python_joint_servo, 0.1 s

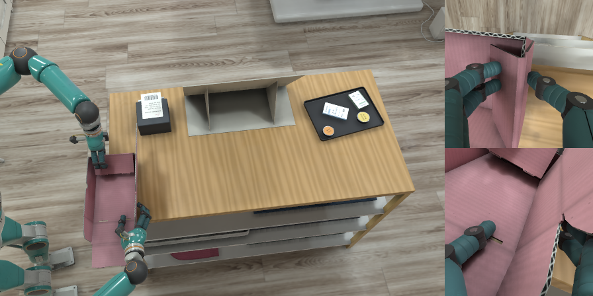R joints 54 47 -36 78 123 -60 -16, 540 -80 849, 4 93 -36, 90 12 42, 57, tips 0 -36 145, 12 39 146, -12 38 146. L joints 89 61 -68 102 95 -79 -40, 479 139 879, -6 -19 -98, 16 97 -20, 28, tips 0 17 146, 12 -27 146, -12 -28 146. Torso joints 438. Base. Camera 697 -610 2203, 14 45 -88, 96 -27 1
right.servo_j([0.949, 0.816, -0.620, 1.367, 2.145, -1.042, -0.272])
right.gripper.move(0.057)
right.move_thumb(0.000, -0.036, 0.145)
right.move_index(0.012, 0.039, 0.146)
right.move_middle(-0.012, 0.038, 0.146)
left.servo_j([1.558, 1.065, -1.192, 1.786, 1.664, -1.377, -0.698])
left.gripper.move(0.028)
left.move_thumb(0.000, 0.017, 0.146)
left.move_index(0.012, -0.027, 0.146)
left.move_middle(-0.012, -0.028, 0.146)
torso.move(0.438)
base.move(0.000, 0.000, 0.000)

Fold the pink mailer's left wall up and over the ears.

right.servo_j([0.944, 0.814, -0.624, 1.371, 2.130, -1.031, -0.282])
right.gripper.move(0.073)
right.move_thumb(0.000, -0.053, 0.146)
right.move_index(0.012, 0.036, 0.146)
left.servo_j([1.634, 1.007, -1.277, 1.787, 1.588, -1.438, -0.607])
left.gripper.move(0.015)
left.move_thumb(0.000, 0.013, 0.145)
left.move_index(0.012, -0.025, 0.147)
left.move_middle(-0.012, -0.025, 0.146)
torso.move(0.436)
